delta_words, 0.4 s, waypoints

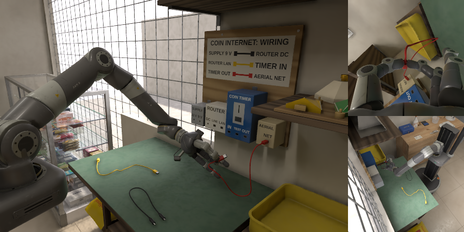R 171 416 839, 72 29 -63, 27 73 63, 5, tips 0 -17 158, 30 99 175, 0 12 159, -30 97 176. Camera 1384, 0 27 96, 100 0 0

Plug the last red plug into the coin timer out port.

R right 21 up 27 tipnear 22 ccw 15 tipleft 5 close 5t500518489i500500500m500473482r500500500
